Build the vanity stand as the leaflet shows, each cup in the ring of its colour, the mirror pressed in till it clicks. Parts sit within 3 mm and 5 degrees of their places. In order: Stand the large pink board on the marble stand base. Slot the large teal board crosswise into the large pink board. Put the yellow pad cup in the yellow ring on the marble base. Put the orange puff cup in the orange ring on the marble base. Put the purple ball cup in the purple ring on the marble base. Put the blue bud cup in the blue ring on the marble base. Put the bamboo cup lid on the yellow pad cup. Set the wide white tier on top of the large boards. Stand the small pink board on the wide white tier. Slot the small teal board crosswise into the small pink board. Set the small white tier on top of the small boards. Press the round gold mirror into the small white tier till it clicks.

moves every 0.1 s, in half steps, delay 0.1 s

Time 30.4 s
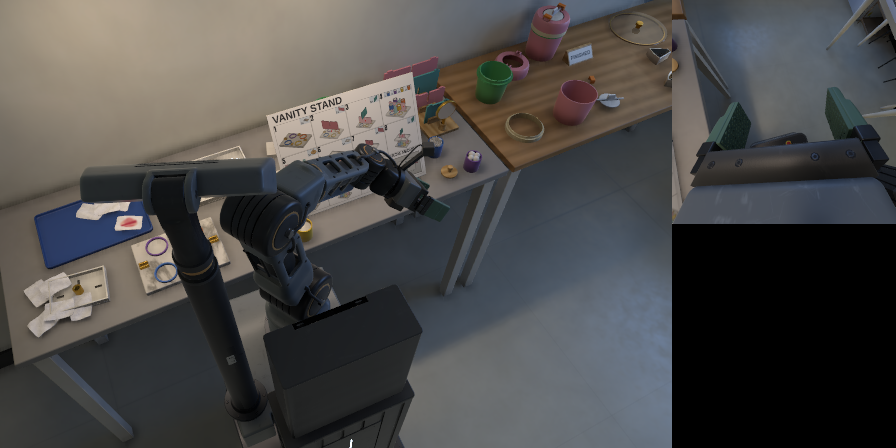C554 R559737430582557500526463411094e477669369

hold
B498500502
B492500507
B484500514
B476500521
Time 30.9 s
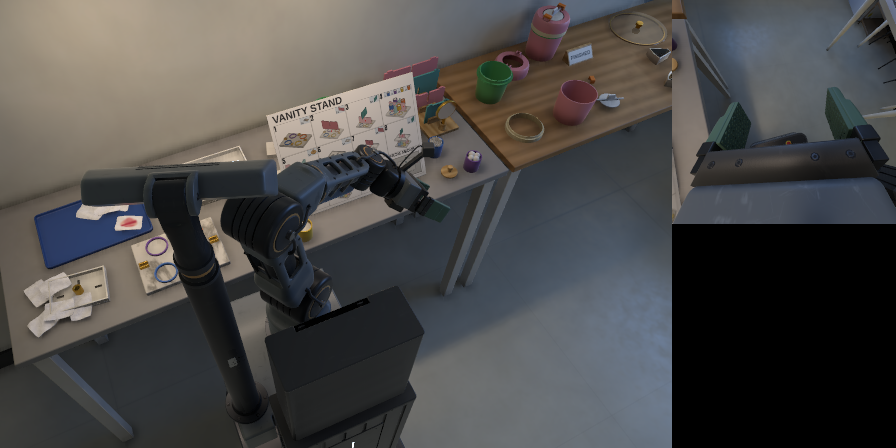C554 R559737429582557501527463411094e477669367

B468499528
R500500500 B461499534
B454498539
B448498543
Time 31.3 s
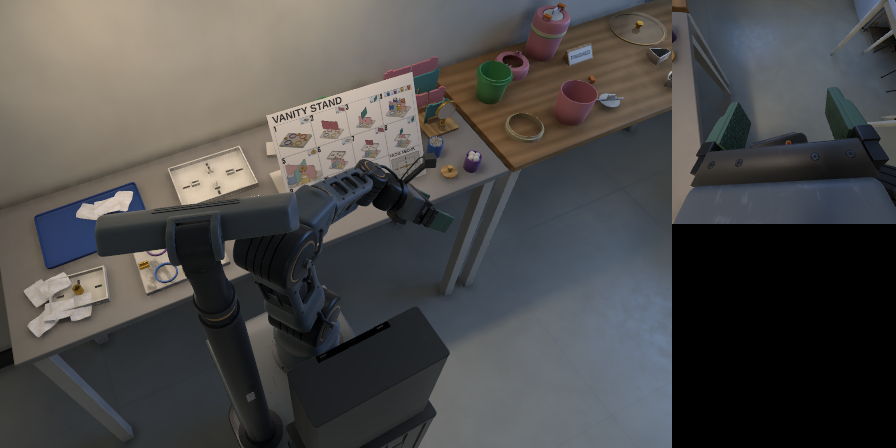C554 R560737422582557508535463414094e483669354

B443497548
B439497551
B435497554
R500500500 B433497555
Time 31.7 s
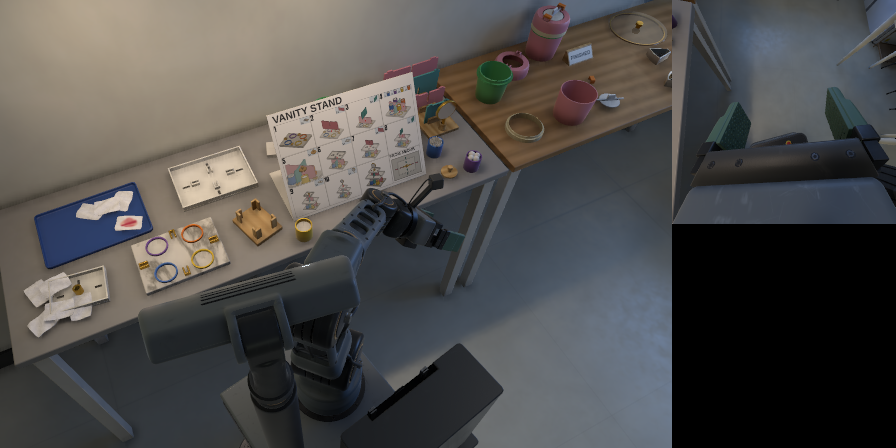C554 R563737409579557521548463420094e497669332

B430496559
B428496561
B429496559
B431496557
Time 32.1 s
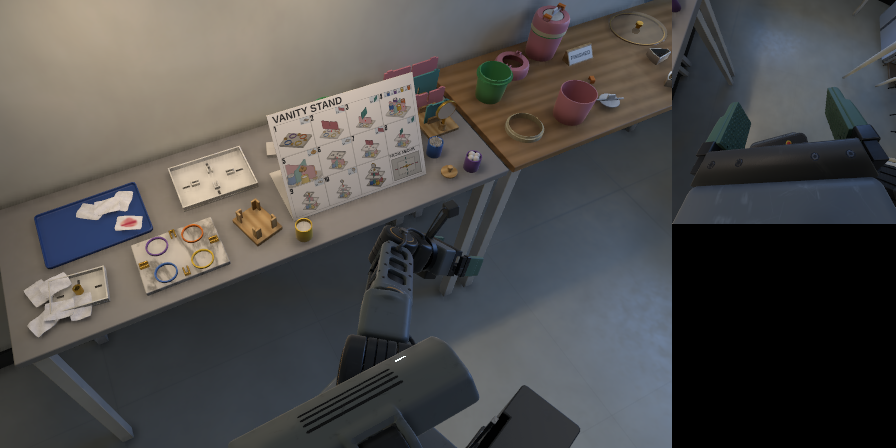C554 R570737394574557535561463430094e518669307

B433496556
B435496553
B437497551
B442497547
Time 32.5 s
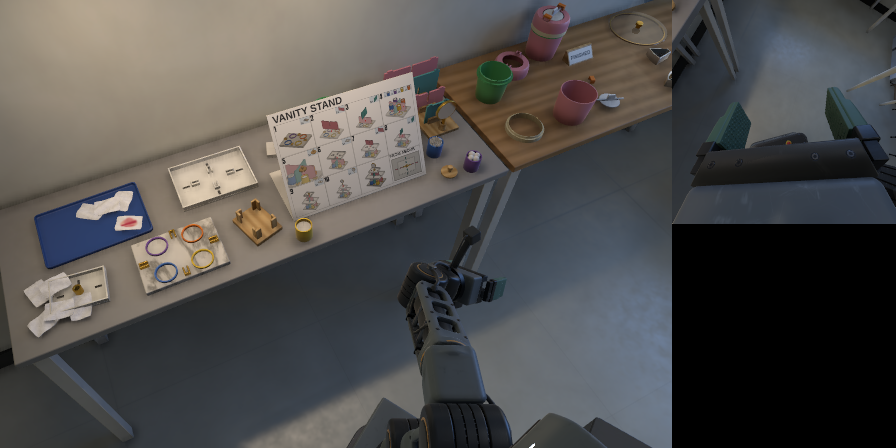C554 R578737382567557547572463442094e543669286

B448498543
B454498538
B461498532
R499500501 B467499527
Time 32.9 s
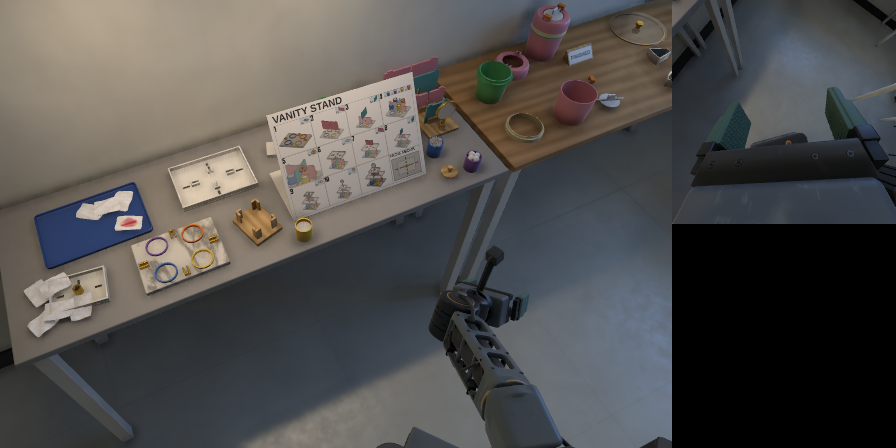C554 R586737374561557555579463451094e564669273

B475499519
B483499513
R498500501 B492499508
B498499501
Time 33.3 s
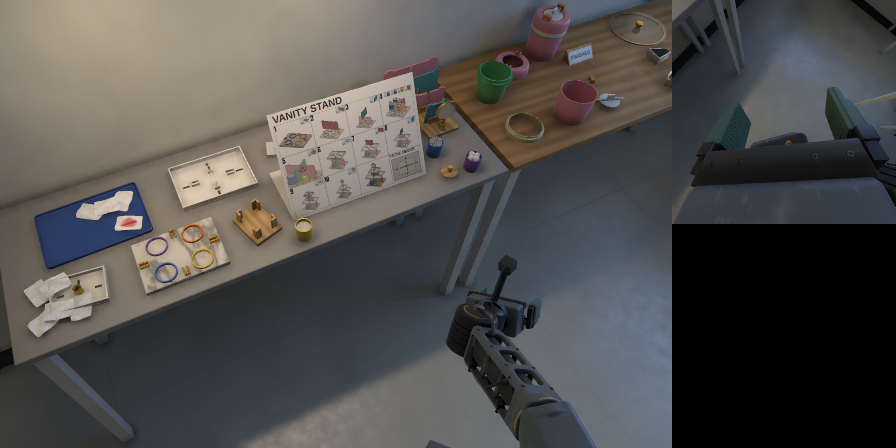C554 R591737370558557558582463456094e576669268

B500499495
B500499488
B500499479
B500499471
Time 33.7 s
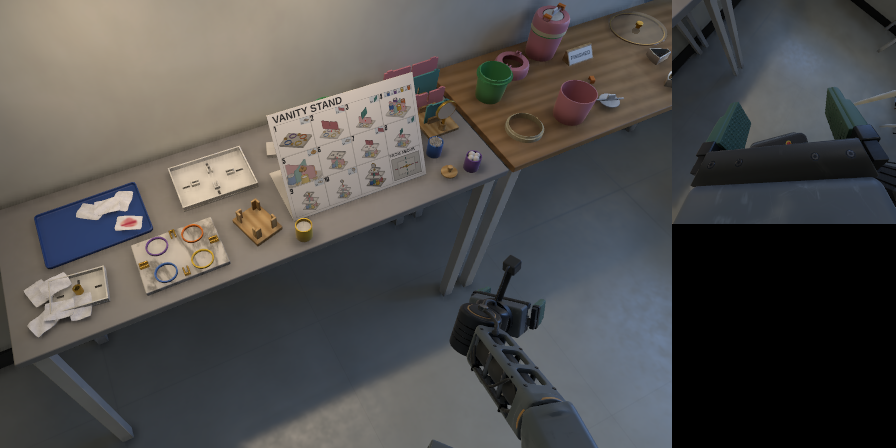C554 R593737370559557557580463453094e576669268

B500499464
R503500500 B500499458
B500499452
B500499446
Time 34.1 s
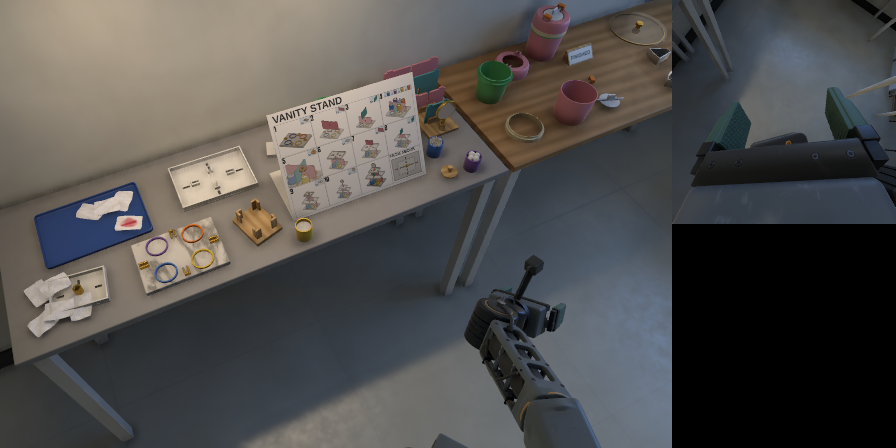C554 R604737369565557550575463445094e575669269

B500499441
B500499436
B499499430
B499499427
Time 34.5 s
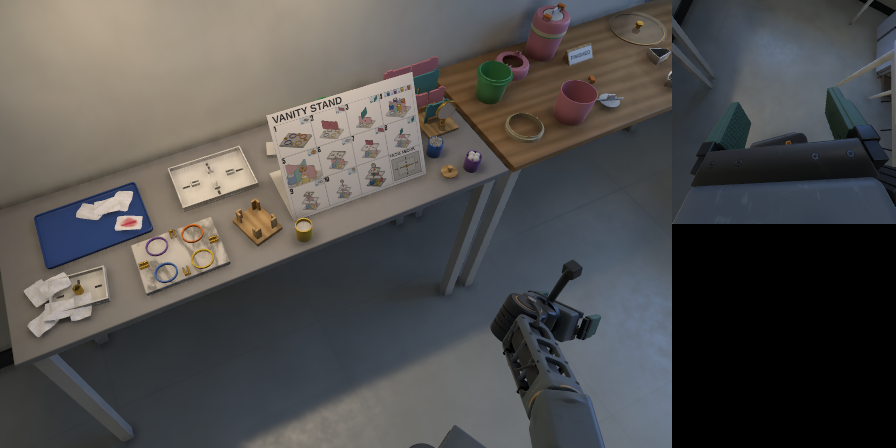C554 R620737364573557537563463432094e573669272

R501500498 B500499423
B500499419
B499499418
B499499418
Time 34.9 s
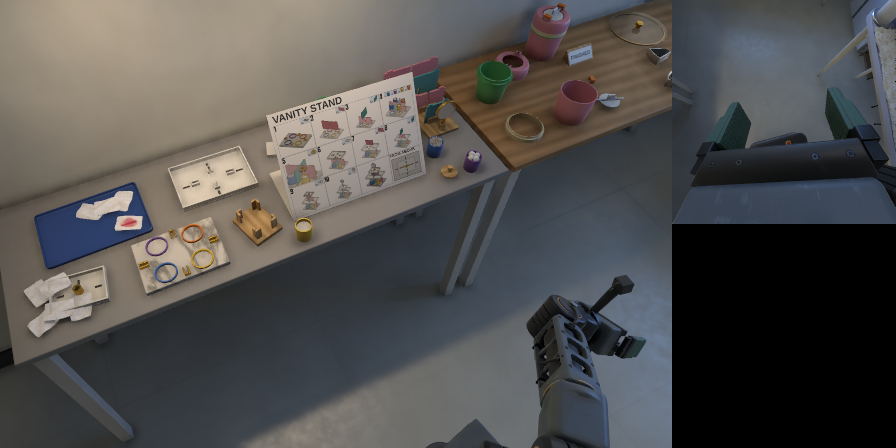C554 R639737354580557519545463419094e572669275

B499499415
B499499414
B499499416
B499499417
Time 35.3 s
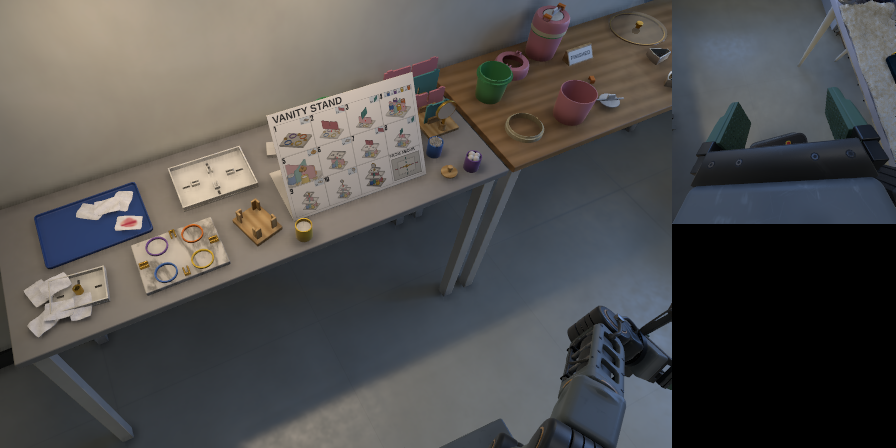C554 R656737339582557498524463410094e571669279

B499499418
B499499421
B499499424
B499499429
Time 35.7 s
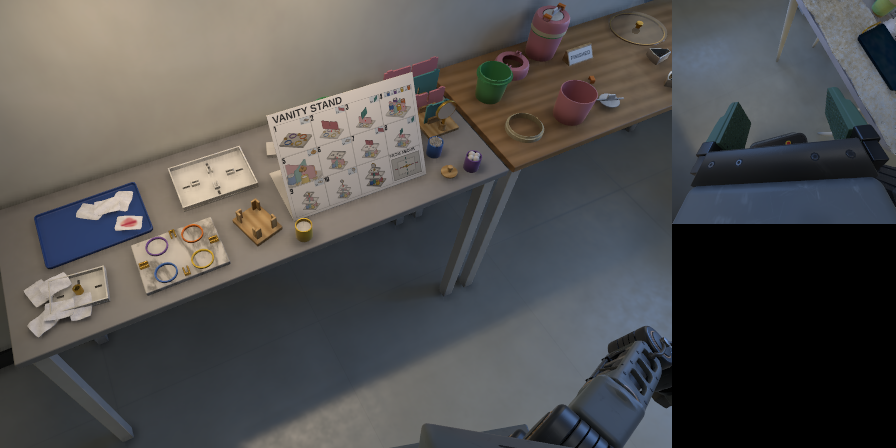C554 R669737320579557478501463407094e572669283

B499499432
B499498437
B499498442
B499498449
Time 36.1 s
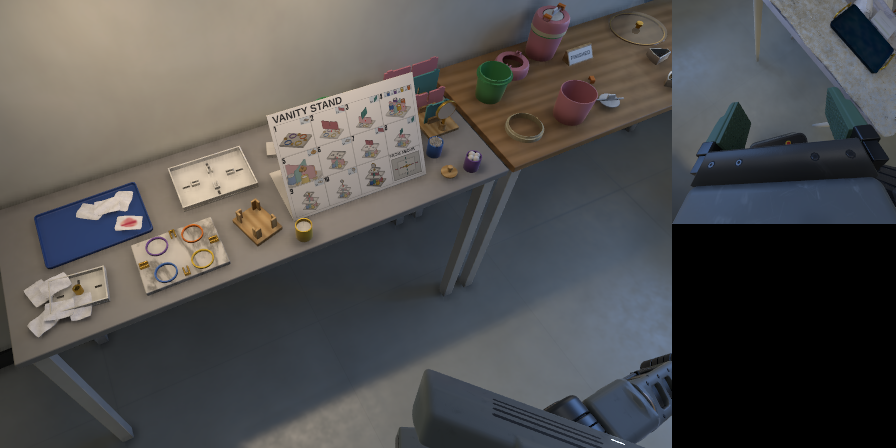C554 R675737303573557463483463409094e573669286

B499498456
B499498462
R501500502 B499498467
B500498474
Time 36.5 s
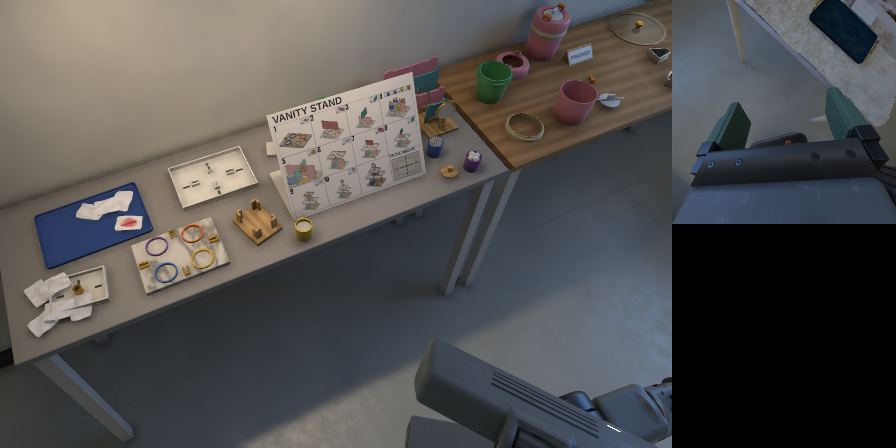C554 R677737291568557454471463412094e574669287

B500498482
R499500503 B500498491
hold
B505498502
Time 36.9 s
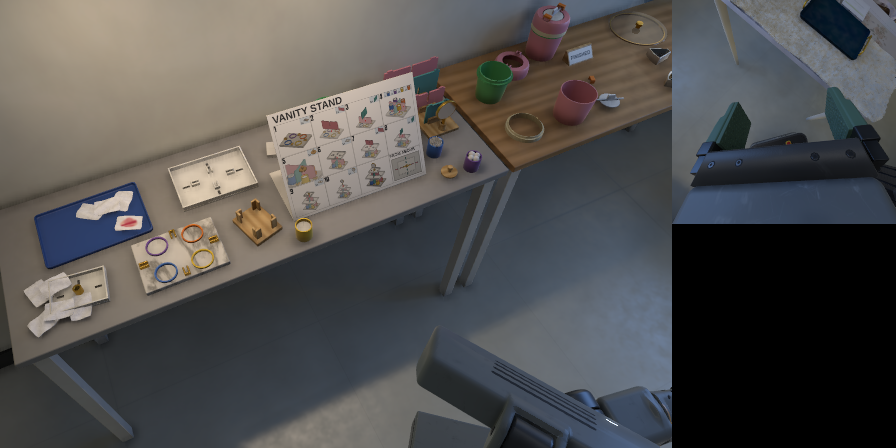C554 R678737287565557451467463413094e575669288

R500500500 B512498508
B520499517
B527499529
B534500536
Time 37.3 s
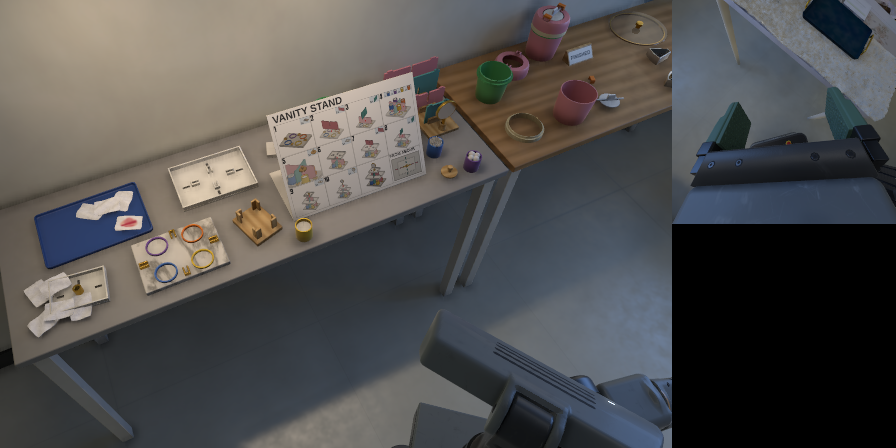C554 R679737293565557451467463413094e576669292

B541501543
R499500503 B547502547
B553503549
B558504550
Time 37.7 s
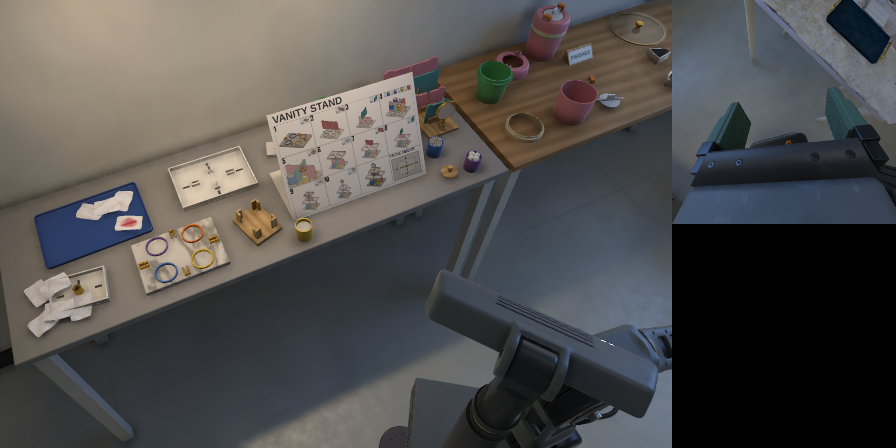C554 R682737319569557456474463411094e578669308

R501500502 B562504550
B565505550
B568505551
B570506550
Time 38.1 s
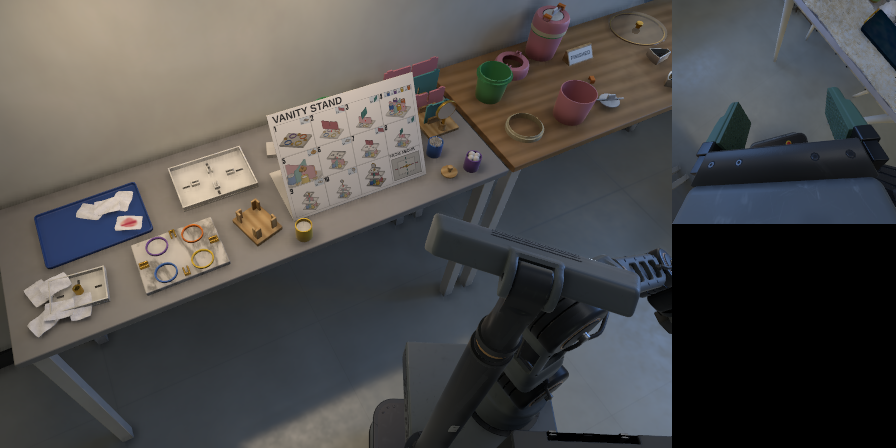C554 R681737358575557466487463408094e580669332

B573506549
B573506548
B572505544
B571505542
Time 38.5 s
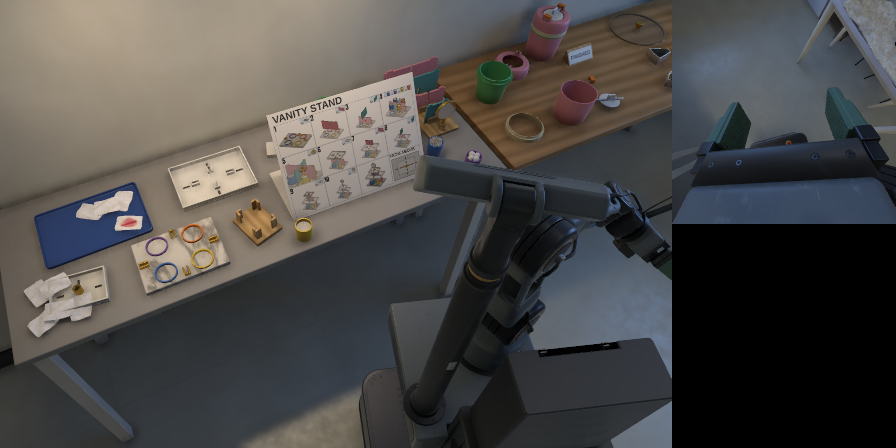C554 R673737402579557478501463407094e578669361

B569505541
B568505540
B564504536
B561504533
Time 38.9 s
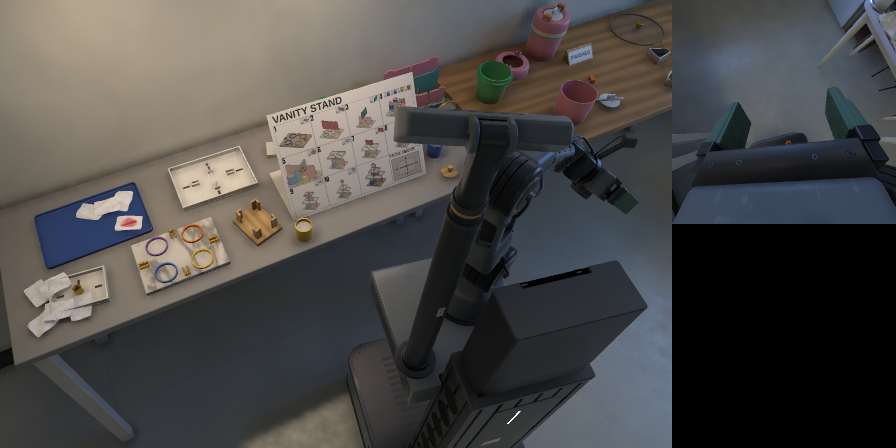C554 R661737442581557489513463408094e571669389

B555503531
B551503529
B544503524
B539502520
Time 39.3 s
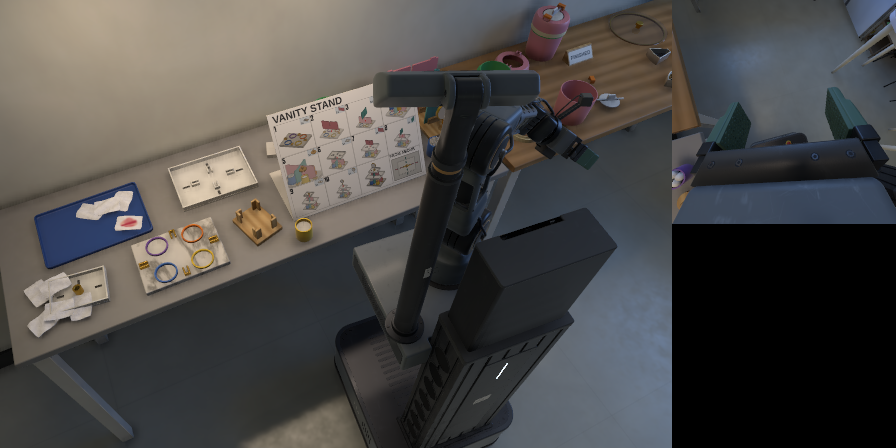C554 R647737472582557497523463410094e564669411

B532502513
B524501509
R502500496 B517501504
B510501501
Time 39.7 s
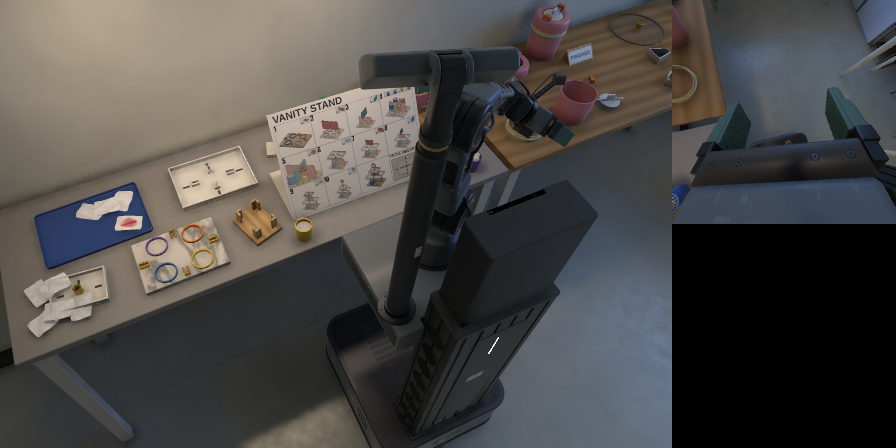C554 R639737488582557502528463411094e558669423

hold
hold
hold
hold
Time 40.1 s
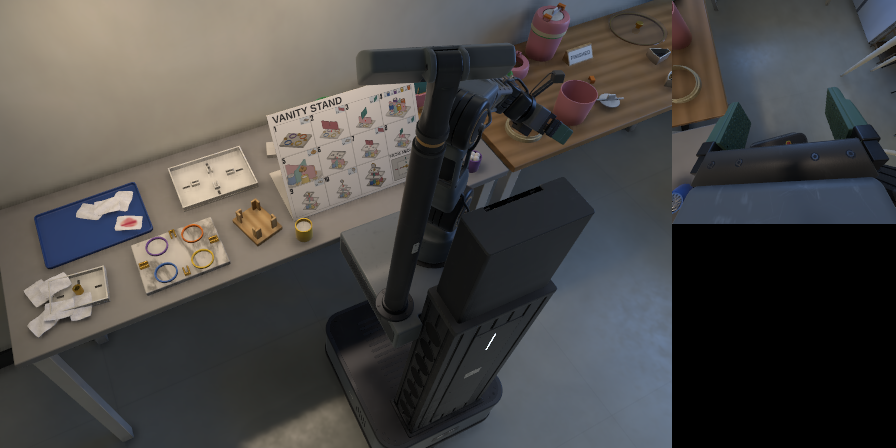C554 R638737488582557502528463411094e557669426

hold
hold
hold
hold
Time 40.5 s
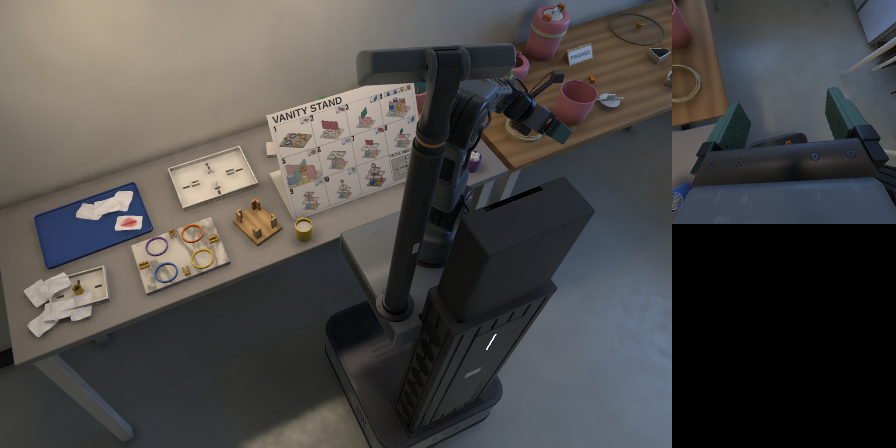C554 R638737489582557502528463411094e557669425

hold
R500498500 B500500500
R500488500e500488500
R500472500e500470500
R500456500e500460498
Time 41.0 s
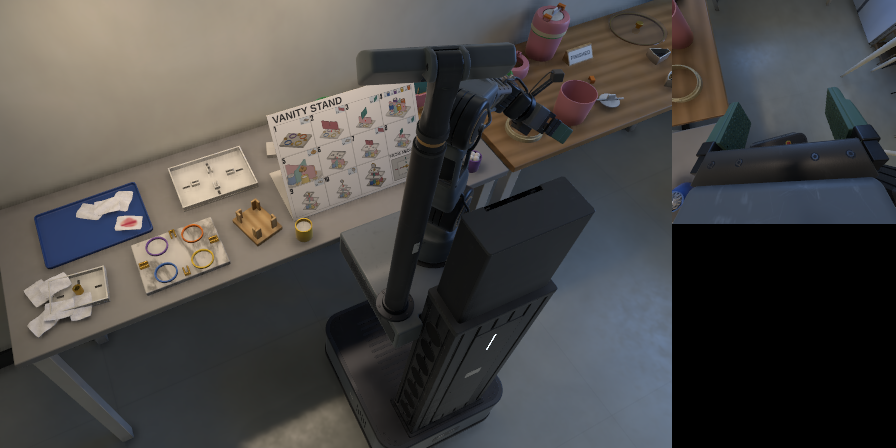C554 R638736489582557502528463411094e557668425

R500448500e496458496
R500450500e498460496
R500458500e500460500
R500462500e500460502
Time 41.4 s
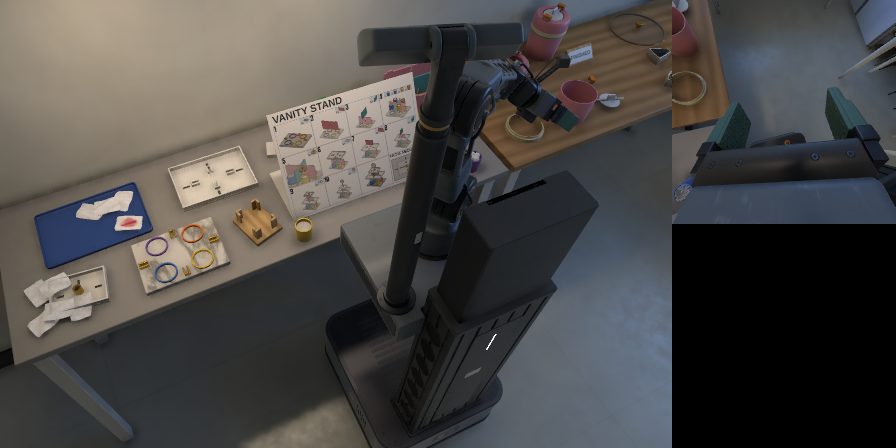C554 R638725489582557502528463411094e556659424

R500464500e502458504
R500478500e505462507
hold
hold
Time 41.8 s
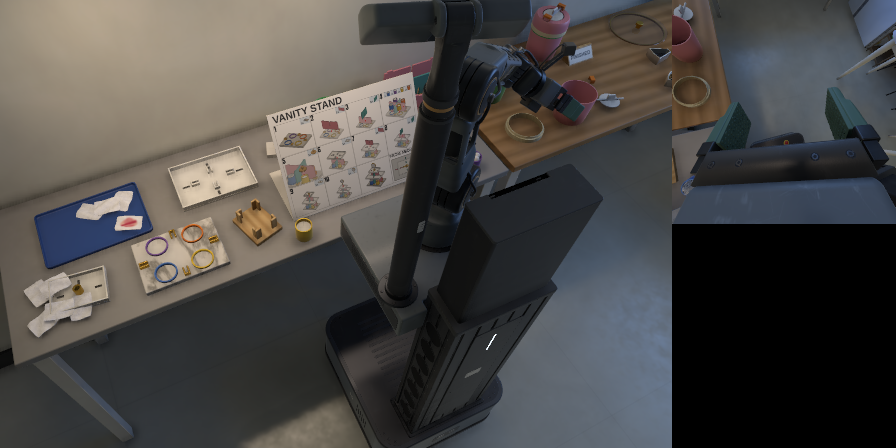C554 R638718489582557502528463411094e557650425

hold
hold
hold
R490506519502500502460
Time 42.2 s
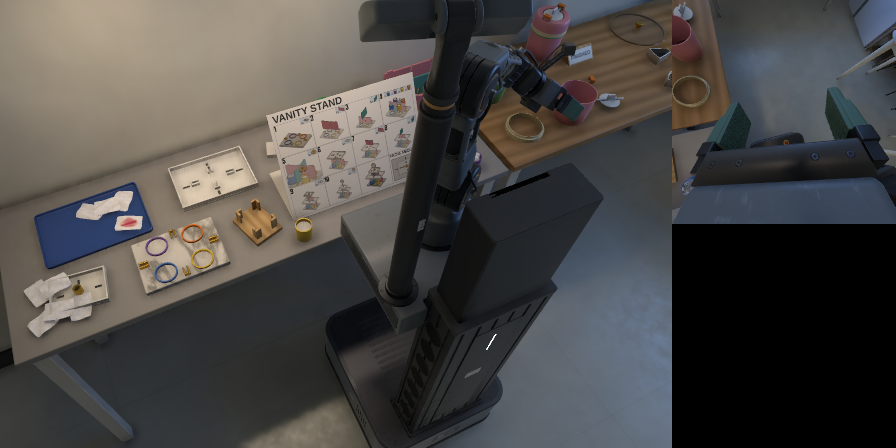C554 R638718489582557502528463411094e557650425

R477516540504498502460
R465528562504498504460
R455534576506498505500
R450538585505498507460
